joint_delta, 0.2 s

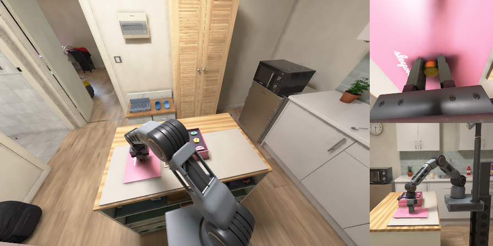R joints -34 44 87 0 50 37, 491 292 928, 0 -1 -100, -5 -100 1, 25. Torso joints 546. Base. Camera 21 146 1581, 73 -18 -66, -24 -97 0

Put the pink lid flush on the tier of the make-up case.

R500471498500530500475 B500500500
